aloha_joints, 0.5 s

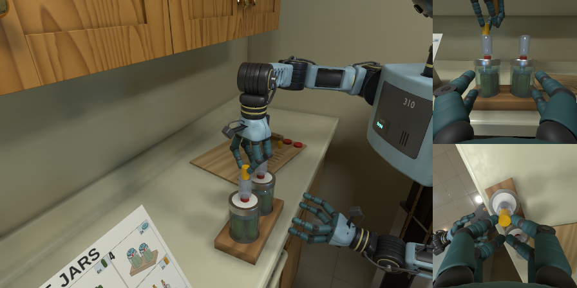R joints 97 1 -82 66 -89 100 -64, 498 50 260, 2 0 -100, 63 -77 2, 15, tips 19 -16 131, 19 15 131, -19 8 128, -19 -7 128. L joints -39 26 -25 122 15 25 78, 360 78 115, 86 -48 17, -49 -87 0, 96, tips 19 57 131, 19 -56 131, -19 -56 131, -19 56 131. Torso joints 815. Base. Camera 576 637 622, 1 -89 -46, -100 0 -3
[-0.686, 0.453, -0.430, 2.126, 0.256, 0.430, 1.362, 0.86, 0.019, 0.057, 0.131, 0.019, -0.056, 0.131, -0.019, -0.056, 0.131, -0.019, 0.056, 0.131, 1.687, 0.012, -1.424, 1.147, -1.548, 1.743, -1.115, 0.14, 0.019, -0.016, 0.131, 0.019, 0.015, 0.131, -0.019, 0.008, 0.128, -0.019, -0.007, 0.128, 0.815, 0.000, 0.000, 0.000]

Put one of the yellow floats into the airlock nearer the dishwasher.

[-0.687, 0.453, -0.430, 2.126, 0.256, 0.431, 1.361, 0.86, 0.019, 0.057, 0.131, 0.019, -0.056, 0.131, -0.019, -0.057, 0.131, -0.019, 0.057, 0.131, 1.661, 0.031, -1.441, 1.186, -1.566, 1.712, -1.100, 0.01, 0.019, -0.010, 0.129, 0.019, 0.005, 0.127, -0.019, 0.006, 0.127, -0.019, -0.005, 0.127, 0.815, 0.000, 0.000, 0.000]
